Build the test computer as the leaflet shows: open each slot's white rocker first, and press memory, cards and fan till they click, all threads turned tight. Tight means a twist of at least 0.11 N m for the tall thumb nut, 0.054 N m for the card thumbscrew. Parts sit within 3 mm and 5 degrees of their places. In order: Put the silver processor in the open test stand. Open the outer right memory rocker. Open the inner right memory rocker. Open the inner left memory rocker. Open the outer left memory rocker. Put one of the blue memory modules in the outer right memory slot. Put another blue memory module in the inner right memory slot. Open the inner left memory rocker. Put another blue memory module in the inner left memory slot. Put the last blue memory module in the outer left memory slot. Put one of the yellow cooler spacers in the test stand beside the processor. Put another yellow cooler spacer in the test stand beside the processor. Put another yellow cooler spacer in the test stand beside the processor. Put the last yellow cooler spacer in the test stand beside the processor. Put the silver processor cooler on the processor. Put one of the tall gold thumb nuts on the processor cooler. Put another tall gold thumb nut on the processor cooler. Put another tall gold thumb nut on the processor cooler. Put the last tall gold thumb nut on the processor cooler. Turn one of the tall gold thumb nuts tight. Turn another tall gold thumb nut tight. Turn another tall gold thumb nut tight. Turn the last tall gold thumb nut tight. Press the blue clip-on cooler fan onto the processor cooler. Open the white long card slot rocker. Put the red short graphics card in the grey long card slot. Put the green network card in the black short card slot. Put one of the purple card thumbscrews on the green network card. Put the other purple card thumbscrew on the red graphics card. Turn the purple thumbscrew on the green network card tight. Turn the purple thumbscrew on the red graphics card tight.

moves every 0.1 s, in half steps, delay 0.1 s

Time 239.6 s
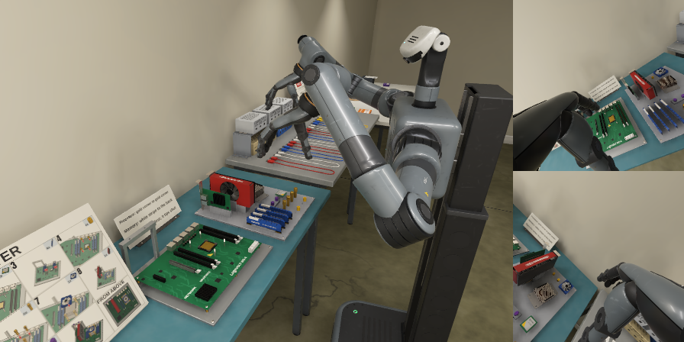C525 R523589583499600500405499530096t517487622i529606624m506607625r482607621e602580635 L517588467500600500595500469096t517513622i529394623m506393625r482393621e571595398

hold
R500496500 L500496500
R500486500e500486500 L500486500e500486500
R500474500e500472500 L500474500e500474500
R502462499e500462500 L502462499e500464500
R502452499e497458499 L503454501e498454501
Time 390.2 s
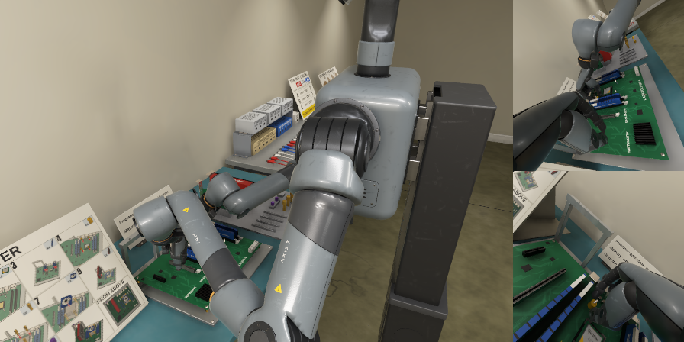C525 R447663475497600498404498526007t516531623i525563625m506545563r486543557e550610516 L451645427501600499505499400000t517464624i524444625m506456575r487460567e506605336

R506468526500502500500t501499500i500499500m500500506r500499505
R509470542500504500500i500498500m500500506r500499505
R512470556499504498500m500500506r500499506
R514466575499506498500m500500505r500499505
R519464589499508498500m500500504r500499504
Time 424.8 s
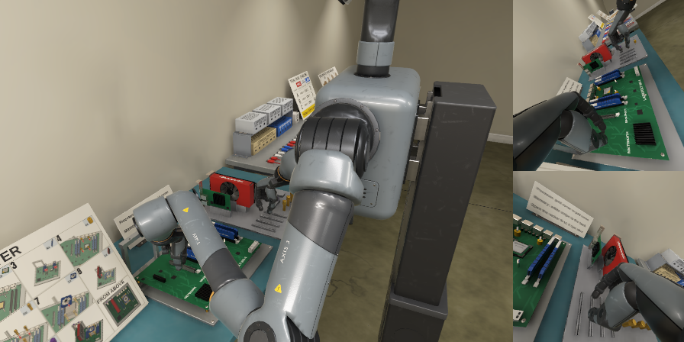C525 R508652506498600498436501577006t517530624i525563625m506543575r487540567e610598520 L451645427501600499505499400000t517464624i524444625m506456575r487460567e506605336

R574502575501530497500
R572502574501530497500
R570504570502530499500
R565506564502528499500e539458488
R551508551504522498500e525470492
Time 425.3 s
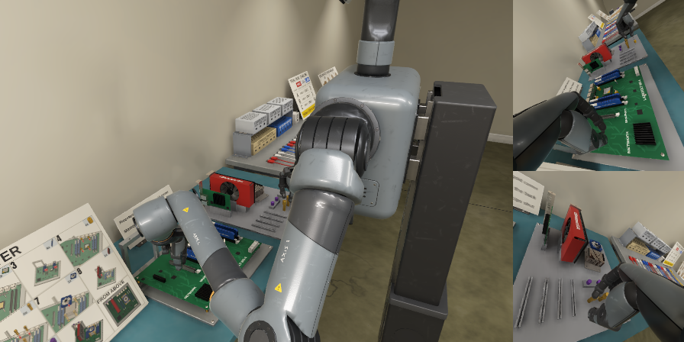C525 R528652526499600499460501592006t517530624i525563625m506543575r487540567e626584518 L451645427501600499505499400000t517464624i524444625m506456575r487460567e506604336

R536510538504516498500
R524518526502512499500
R517522516500508500500
R509514509502504499500
hold
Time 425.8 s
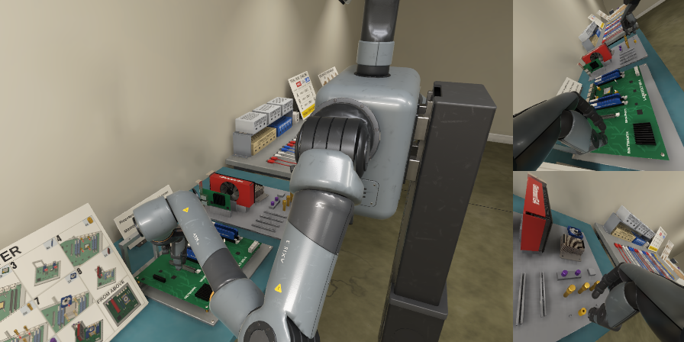C525 R537656536499600500474500597006t517530624i525563625m506543575r487540567e630579516 L451645427501600499505499400000t517464624i524444625m506456575r487460567e506605336

hold
R500500500
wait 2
R500518500t499498500i500502500
R499536498498500501500
R499540498i500501500
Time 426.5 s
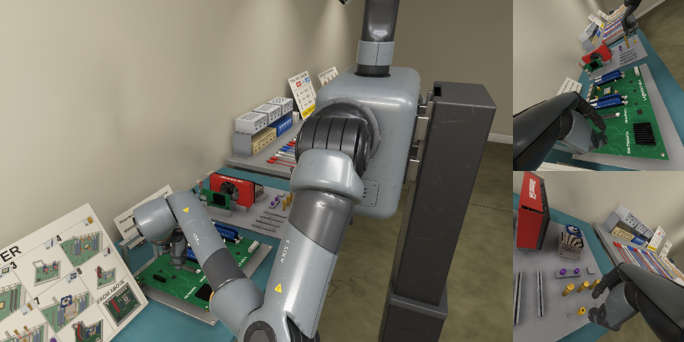C525 R538659536500600501475499597007t517530624i525563625m506543575r487540567e630580515 L451645427501600499505499400000t517464624i524444625m506456575r487460567e506605336

R499538498e491516500
R500532500
R500528500
R500516500
hold
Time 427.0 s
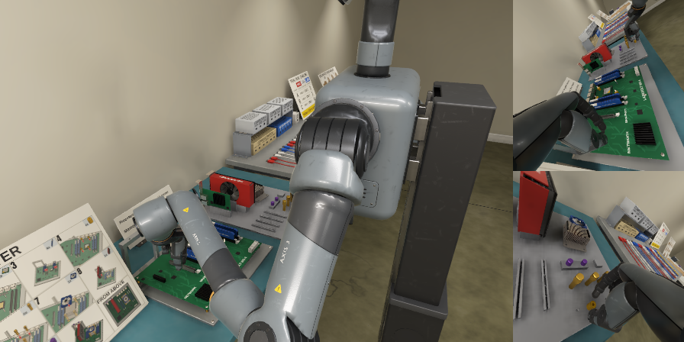C525 R538668536500600500475500597009t516528624i525564625m506543575r487540567e628585514 L451645427501600499505499400000t517464624i524444625m506456575r487460567e506605336

R502500499
hold
R500500500t501503500i500498500
Rt500506500i499495500
hold
